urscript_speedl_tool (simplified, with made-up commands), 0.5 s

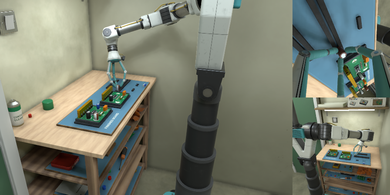R -154 523 1282, 17 88 -44, 32 -47 -82, 21, tips 0 -16 199, 16 8 199, -16 7 199. Base. Camera 567, 1 42 91, 100 -3 0

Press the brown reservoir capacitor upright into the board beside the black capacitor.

speedl(in_tool([-0.001, 0.010, -0.014, 0.00, 0.00, 0.00]), a=5)
rq_move(213)
set_thumb([0.000, -0.012, 0.000])
set_index([0.005, 0.003, 0.002])
set_middle([-0.005, 0.004, 0.002])
set_base([0.000, 0.000, 0.000])
